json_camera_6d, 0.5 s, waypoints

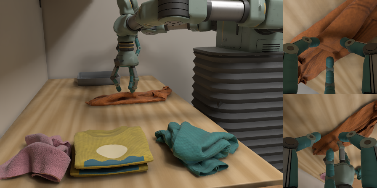R -63 -164 1176, 0 99 10, 73 7 -68, 41, tips 0 -29 147, 24 14 146, -25 14 147. L -57 -25 1062, 1 97 24, -98 5 -17, 46, tips 0 31 147, 27 -16 146, -27 -16 146. Base. Camera 289, 0 -97 -24
{"right": {"position": [-0.063, -0.164, 1.176], "rotation": [0.681, -0.073, 0.728, 0.732, 0.073, -0.677], "gripper": 0.041, "thumb": [0.000, -0.029, 0.147], "index": [0.024, 0.014, 0.146], "middle": [-0.025, 0.014, 0.147]}, "left": {"position": [-0.057, -0.025, 1.062], "rotation": [0.180, 0.235, -0.955, -0.984, 0.050, -0.173], "gripper": 0.046, "thumb": [0.000, 0.031, 0.147], "index": [0.027, -0.016, 0.146], "middle": [-0.027, -0.016, 0.146]}, "base": [0.000, 0.000, 0.000]}

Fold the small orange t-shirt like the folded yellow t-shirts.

{"right": {"position": [-0.078, -0.160, 1.176], "rotation": [0.697, -0.070, 0.714, 0.717, 0.072, -0.693], "gripper": 0.041, "thumb": [0.000, -0.029, 0.147], "index": [0.025, 0.014, 0.146], "middle": [-0.025, 0.014, 0.147]}, "left": {"position": [-0.057, -0.007, 1.070], "rotation": [0.181, 0.235, -0.955, -0.984, 0.051, -0.174], "gripper": 0.046, "thumb": [0.000, 0.031, 0.147], "index": [0.027, -0.016, 0.147], "middle": [-0.027, -0.015, 0.146]}, "base": [0.000, 0.000, 0.000]}
